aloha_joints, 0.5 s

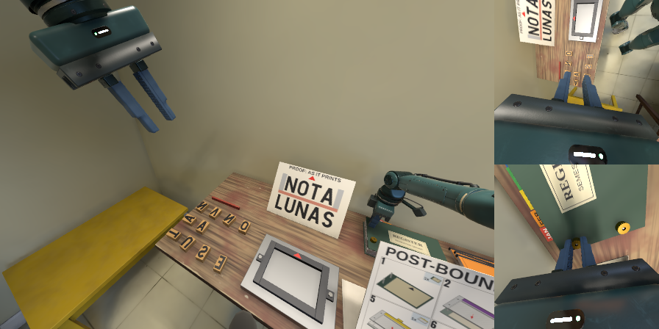R joints 81 50 -111 45 106 -66 -58, 534 -504 51, 0 0 -100, -78 62 0, 16. L joints 142 46 -100 102 -47 88 -68, 379 133 513, 16 -33 -93, -75 57 -33, 24. Torso joints 442. Base. Camera 118 -2 591, 84 -2 -54, -2 -100 0
[2.475, 0.796, -1.738, 1.781, -0.819, 1.531, -1.183, 0.21, 1.411, 0.867, -1.939, 0.792, 1.857, -1.150, -1.017, 0.14, 0.442, 0.000, 0.000, 0.000]

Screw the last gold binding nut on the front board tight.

[2.475, 0.796, -1.738, 1.780, -0.819, 1.531, -1.183, 0.21, 1.446, 0.857, -2.034, 0.788, 1.937, -1.123, 0.070, 0.00, 0.442, 0.000, 0.000, 0.000]
